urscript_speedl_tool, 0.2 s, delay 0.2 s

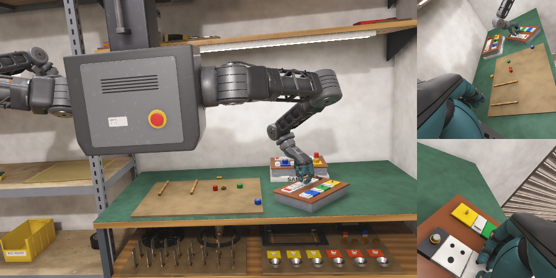R 344 475 1313, 1 100 0, 63 0 -78, 9, tips 15 36 123, 23 59 124, 6 61 124, -10 40 65. L -532 118 1317, -1 100 1, -92 0 -40, 96, tips 15 12 123, 21 -106 124, 4 -106 125, -12 -107 122. Base. Camera 538, -2 21 98, 100 8 0

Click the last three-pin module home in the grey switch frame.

speedl(in_tool([-0.002, 0.003, 0.013, 0.00, 0.00, 0.00]), a=5) # right
rq_move(239) # right
set_thumb([0.002, 0.049, -0.014]) # right
set_index([-0.004, -0.023, -0.012]) # right
set_middle([-0.001, -0.021, -0.007]) # right
set_ring([0.000, -0.001, -0.015]) # right
speedl(in_tool([0.000, 0.000, 0.000, 0.00, 0.00, 0.00]), a=5) # left
rq_move(0) # left
set_thumb([0.000, 0.000, 0.000]) # left
set_index([0.000, 0.000, 0.000]) # left
set_middle([0.000, 0.000, 0.000]) # left
set_ring([0.000, 0.000, 0.000]) # left
set_base([0.000, 0.000, 0.00])
